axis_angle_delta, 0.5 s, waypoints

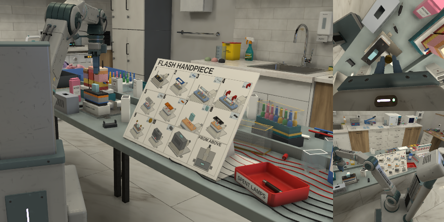R 583 -268 178, 0 1 -100, 95 -32 -1, 20. Base. Camera -893 -51 384, 91 -34 -25, -34 -94 2

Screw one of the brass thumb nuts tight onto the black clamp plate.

position: -2.0 3.7 -3.4; rotation: 0.00 0.00 1.00 61.1; gripper: 1.2
base: 0.0 0.0 0.0
